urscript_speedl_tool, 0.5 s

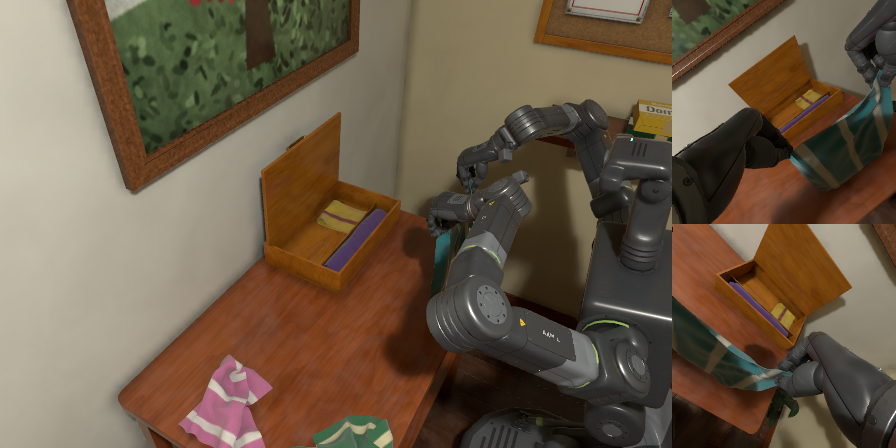R 352 723 1069, 8 100 4, -89 6 45, 0, tips 14 39 125, 22 50 126, 4 49 126, -13 47 122, -27 48 109. L 253 709 888, -4 97 25, 73 20 -66, 0, tips 10 -44 125, 19 -48 125, 3 -50 127, -12 -47 122, -28 -49 109. Camera 982, 0 62 78, 100 0 0

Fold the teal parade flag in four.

speedl(in_tool([0.000, 0.000, 0.003, 0.00, 0.01, 0.00]), a=5) # right
rq_move(255) # right
set_thumb([0.000, 0.000, 0.000]) # right
set_index([0.000, 0.000, 0.000]) # right
set_middle([0.000, 0.000, 0.000]) # right
set_ring([0.000, 0.000, 0.000]) # right
set_little([0.000, 0.000, 0.000]) # right
speedl(in_tool([0.001, -0.001, -0.001, 0.00, 0.00, 0.00]), a=5) # left
rq_move(254) # left
set_thumb([0.000, 0.000, 0.000]) # left
set_index([0.000, 0.000, 0.000]) # left
set_middle([0.000, 0.000, 0.000]) # left
set_ring([0.000, 0.000, 0.000]) # left
set_little([0.000, 0.000, 0.000]) # left
